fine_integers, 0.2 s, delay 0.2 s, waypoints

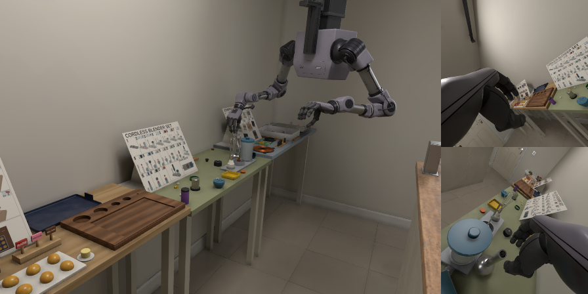R 326 -339 968, 0 -1 -100, 87 49 0, 39, tips 15 20 124, 23 73 126, 5 75 125, -11 40 66, -27 38 60. L 370 281 1144, 67 -2 -74, -72 22 -66, 40, tips 15 -19 124, 23 -74 125, 5 -75 125, -13 -75 122, -34 -75 109. Base. Camera 1479 1340 1393, -51 -82 -26, -85 52 6
32557,-33928,96832,15840,27094,-67,3879,1495,1998,12421,2280,7285,12550,500,7469,12522,-1132,4012,6560,-2704,3758,5957,37016,28051,114449,-15610,19652,-6209,4045,1515,-1897,12410,2294,-7427,12536,500,-7458,12531,-1325,-7469,12176,-3393,-7501,10948,0,0,0

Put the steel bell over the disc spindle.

32279,-33520,95081,15829,27144,-51,3506,1510,2282,12404,2267,7034,12523,500,7210,12496,-1132,4012,6660,-2704,3759,6037,37015,28048,114448,-15661,19638,-6157,4028,1523,-1889,12408,2271,-7384,12532,500,-7398,12529,-1322,-7438,12170,-3402,-7521,10952,-18,-24,3
